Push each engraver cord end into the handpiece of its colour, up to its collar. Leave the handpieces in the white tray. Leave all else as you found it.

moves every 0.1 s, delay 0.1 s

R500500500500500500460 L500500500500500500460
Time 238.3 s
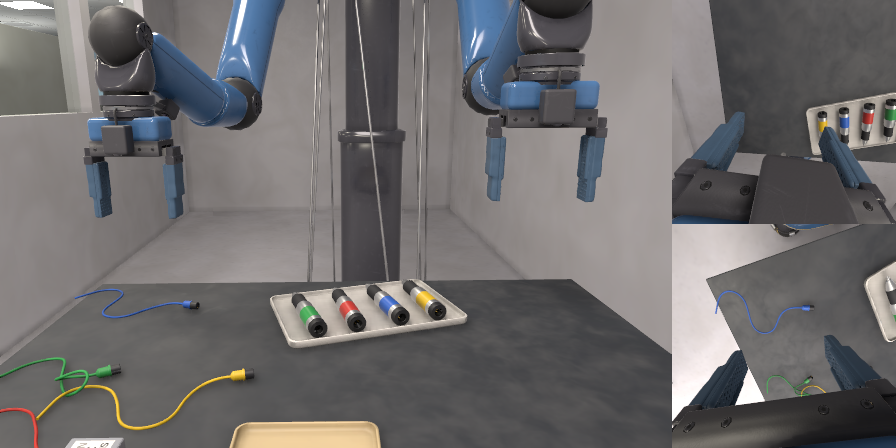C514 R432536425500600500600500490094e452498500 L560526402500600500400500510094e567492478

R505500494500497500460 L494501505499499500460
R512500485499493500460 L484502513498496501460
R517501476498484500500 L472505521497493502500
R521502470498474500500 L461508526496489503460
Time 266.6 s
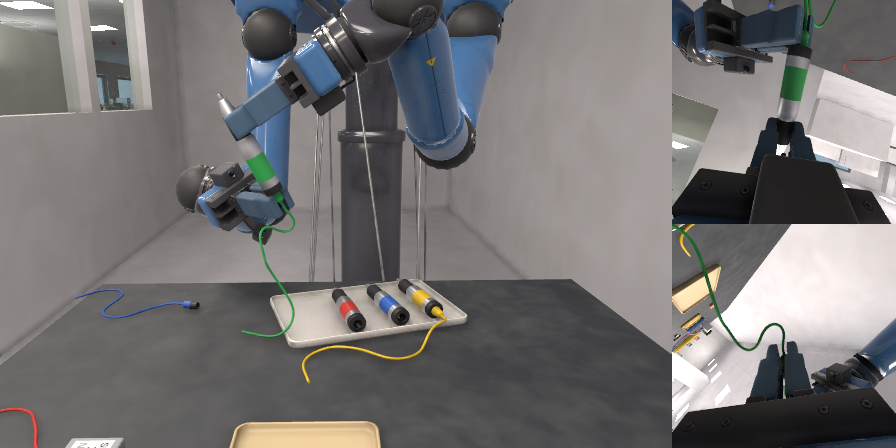C514 R484528406563493423567455559010e461553527 L471505402417555507503517401019e544513462

L500499501
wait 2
R501500500499500499500
R501501500
hold
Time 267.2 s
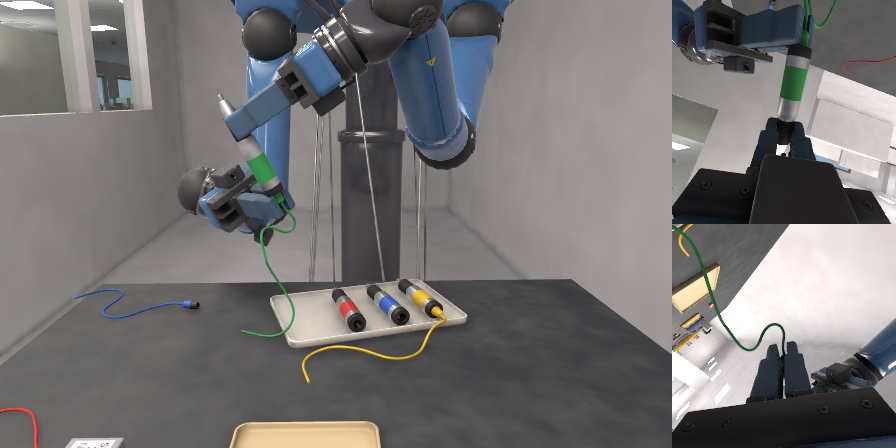C514 R484528406563492423566454559010e461553528 L471505402417556507503516401019e544513462

hold
hold
R501500501500500500514
hold
hold
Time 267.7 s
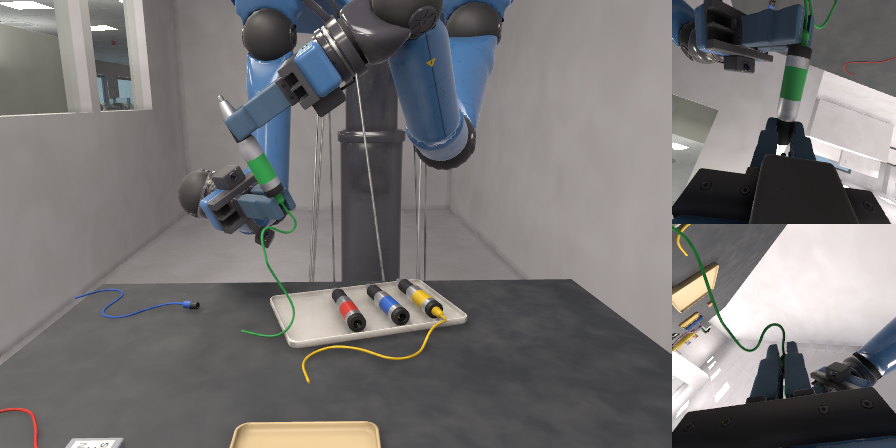C514 R484528406563492423566455559010e461553528 L471505403417556507503517401019e544513462

hold
hold
hold
R497500502
R493500505
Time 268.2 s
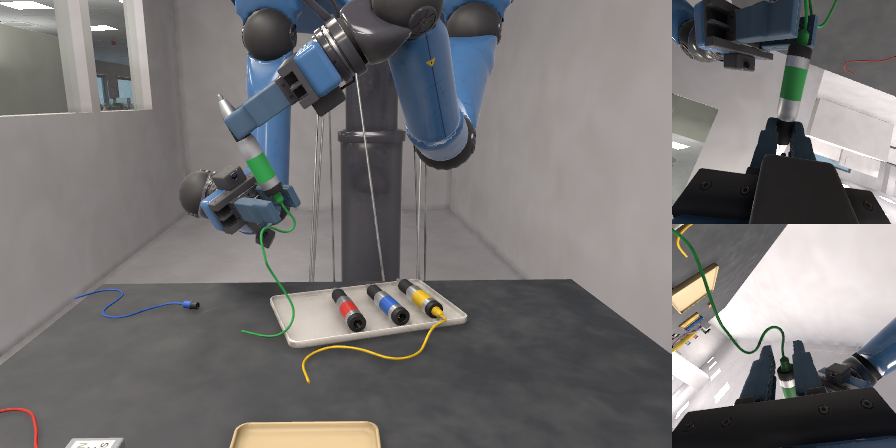C514 R484528406563492423566454559024e461553528 L471504403417555507503517401019e544513462

R483501506
R470502503
R466503496498501506500
R471503488495503518500 L500500500
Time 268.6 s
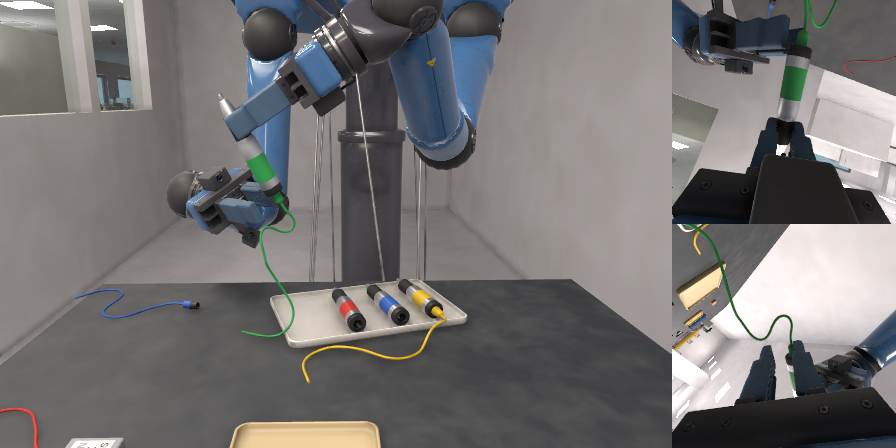C514 R473529407563493423568458560024e459552527 L471504403417555507503516401019e544513462

R479504483492505527500 L501508502
R487503481491505531500 L502521505
R491503481491503533500 L502530510494505499500
R493502482492502533500 L500533515483513497500
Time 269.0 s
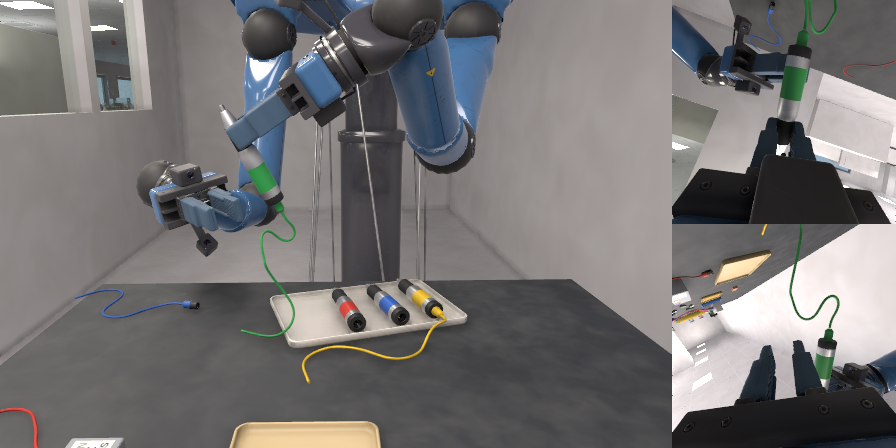C514 R466531400558508419581494558024e456550519 L471511404417556507502515401019e545518466

R495502482493501533500 L498531517474520496500
R497502482493499534500 L498526517469525495500
R498503481494497534500 L501522516467529494500
R500503480494496533500 L503521515467531494500
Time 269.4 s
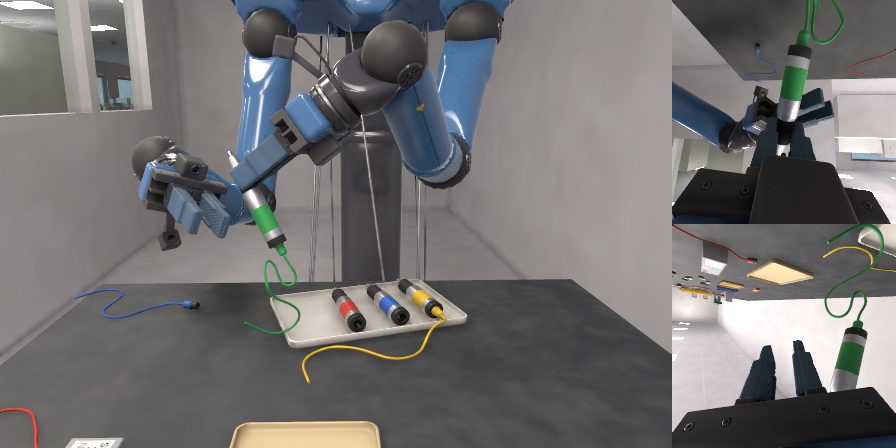C514 R464532392550526417572541556024e455547510 L471524411424564508470476408019e544524471

R501503480495495533500 L506521513468532495500
R502503480496494533500 L508521513469533495500
R503503480497492533500 L509520511470535496500
R504503480498491533500 L510520508471536496500
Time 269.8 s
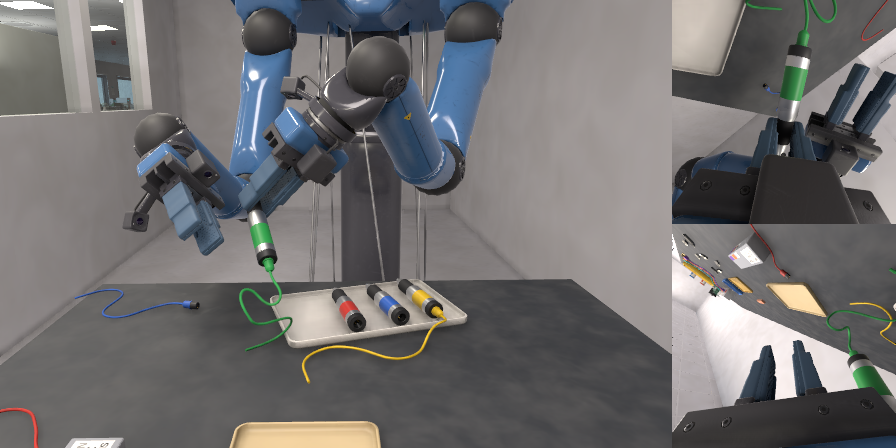C514 R464533383540543419537574557024e456542500 L473533417434574510431445453019e543527475

R504503479499490532500 L512520506472536495500
R505503478500488532500 L513519504474537495500
R506503478501487532500 L513517502475539496500
R507503478501486531500 L514517500476539496500
